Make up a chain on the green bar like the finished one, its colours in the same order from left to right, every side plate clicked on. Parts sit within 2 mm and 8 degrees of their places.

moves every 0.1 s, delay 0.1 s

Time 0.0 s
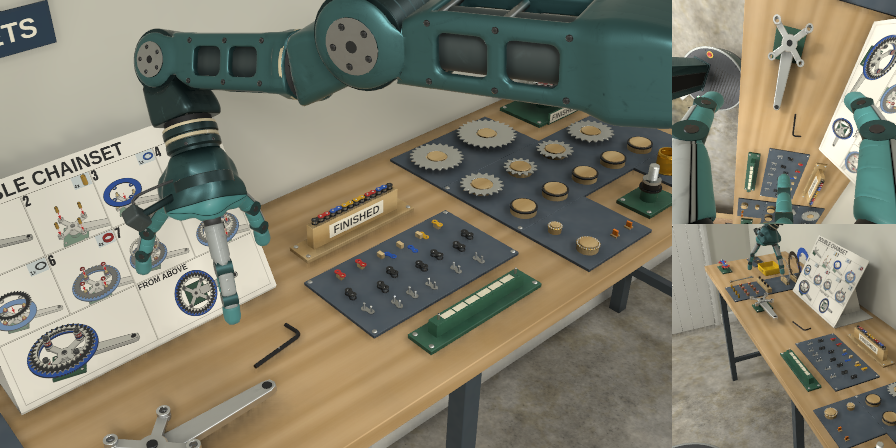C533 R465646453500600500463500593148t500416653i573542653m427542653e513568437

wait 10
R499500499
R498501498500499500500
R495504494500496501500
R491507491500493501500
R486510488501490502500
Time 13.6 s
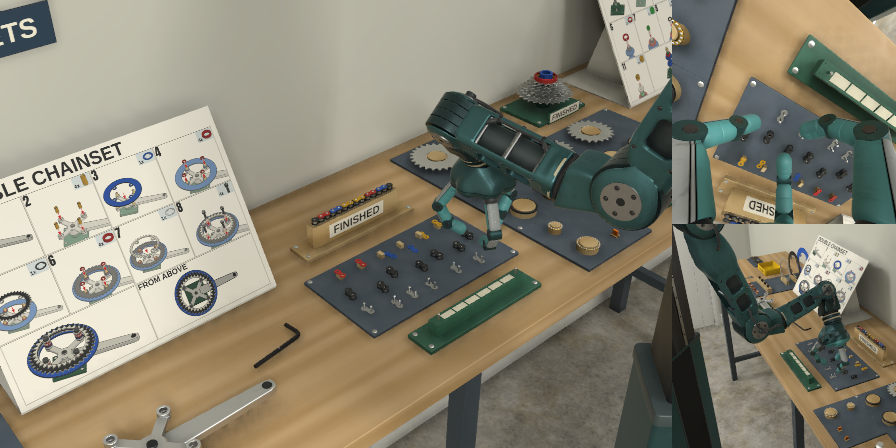C533 R556695535500600500425500434043t500464643i523513637m477513637e595639483

R500514501t500508498i496498500m504498500
R500509500t500506499
R500504500t500505500
R500502500t500506500
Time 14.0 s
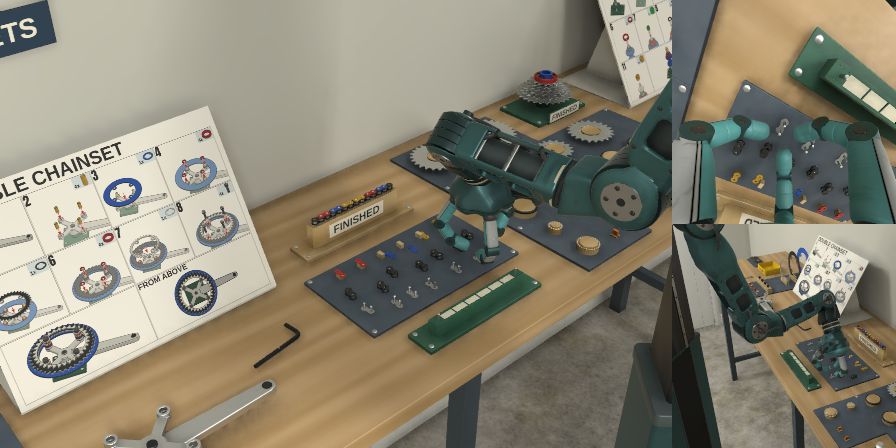C533 R556702535500600500425500434027t500475637i517510637m483510637e595640483

Rt500503499i497498498m503498498
Rt500506497i492495495m508495495
Rt500500499i499500499m501500499
Rt500501501i503501502m497501502
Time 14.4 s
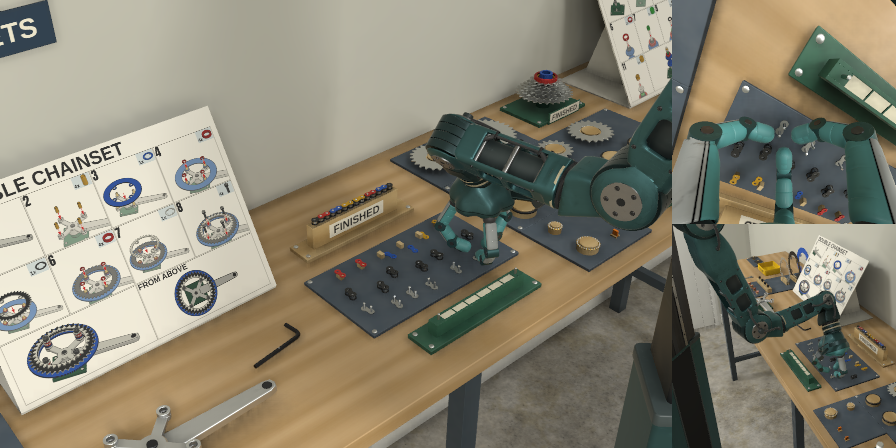C533 R555702535500600500425500434016t500481635i513507634m487507634e595639483

Ri505503503m495503503
hold
hold
R500504499
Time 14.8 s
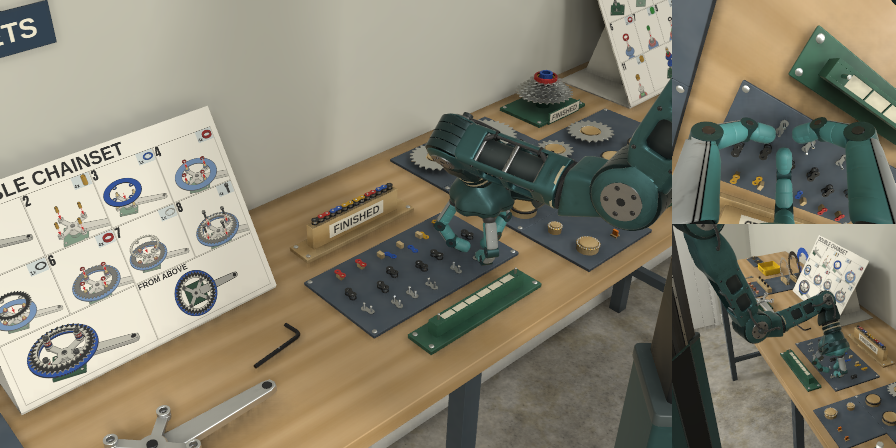C533 R555702535500600500425500434023t500480636i517510636m483510636e595639483

R501508499500498500500
R501509499
R500509499
R499507500500499500500
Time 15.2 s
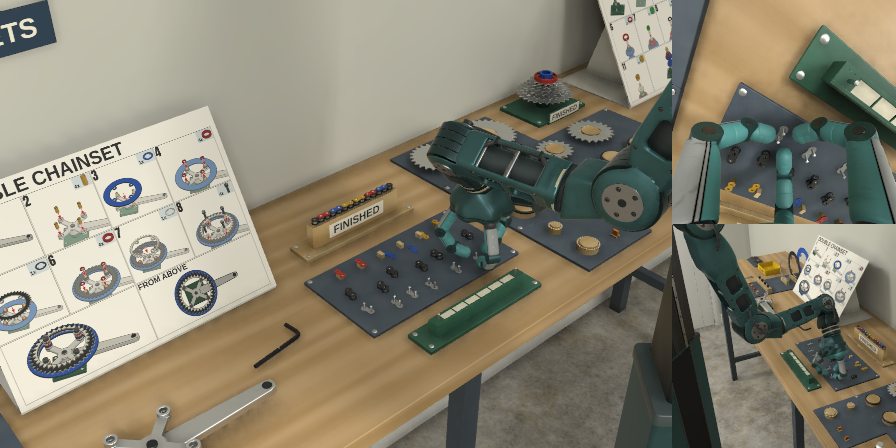C533 R556705534500600500426500432023t500480637i517510636m483510636e595640483

R500504500
hold
hold
Rt500505500i496498500m504498500
hold
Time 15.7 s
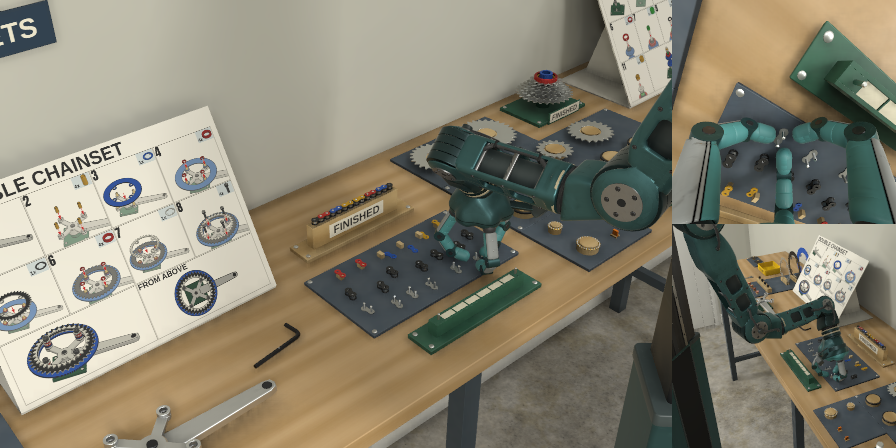C533 R556706534500600500427500432022t500481636i517510636m483510636e595640483

Rt500505500i496498500m504498500
Rt500504500i496498500m504498500
Rt500504500i496498500m504498500
Rt500504500i496498500m504498500
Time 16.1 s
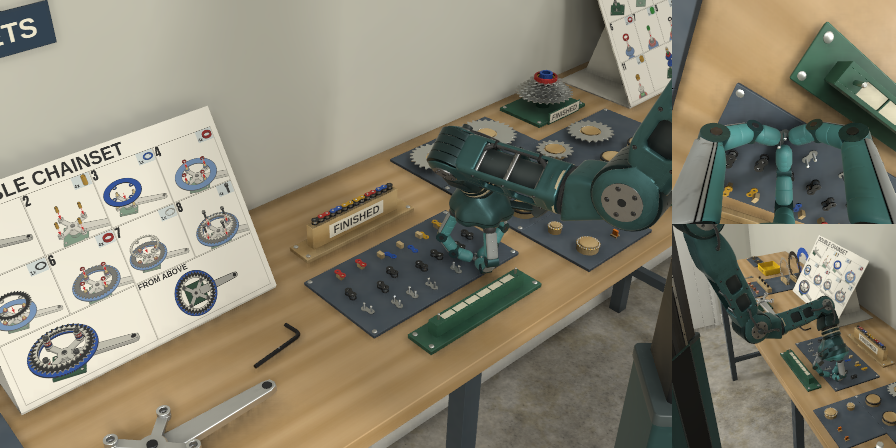C533 R556706534500600500427500432012t500487636i513507636m487507636e595640483

Rt500500499i498499498m502499498
Rt500501498i497498497m503499497
hold
Ri498499498m502499498
